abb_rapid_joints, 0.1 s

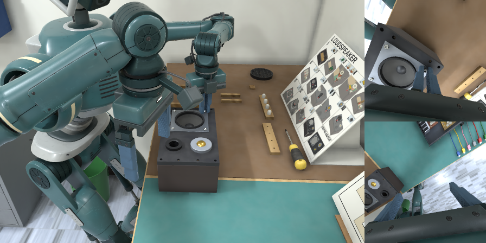R joints 125 63 -92 103 -66 114 -134, 381 -313 309, 0 0 -100, 0 -100 0, 110. L joints 88 40 -79 126 -85 99 -142, 341 119 129, 0 0 -100, 74 67 0, 8. Torso joints 319. Base. Camera 591 -676 656, -31 76 -57, 93 38 0
T_ROB_R: MoveAbsJ [125.3,62.5,-91.6,103.4,-65.5,114.4,-133.9], vmax, fine, tool0;
T_ROB_R: g_MoveTo 110.0;
T_ROB_L: MoveAbsJ [88.2,40.2,-78.7,125.8,-85.3,98.7,-142.1], vmax, fine, tool0;
T_ROB_L: g_MoveTo 8.0;
Set_torso [319.2];
Set_base [0.0,0.0,0.0];

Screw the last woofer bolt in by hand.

T_ROB_R: MoveAbsJ [125.4,62.4,-91.5,103.3,-65.5,114.6,-133.9], vmax, fine, tool0;
T_ROB_L: MoveAbsJ [88.3,39.9,-78.4,125.8,-85.6,99.2,-162.8], vmax, fine, tool0;
T_ROB_L: g_MoveTo 0.0;
Set_base [0.1,0.0,0.0];
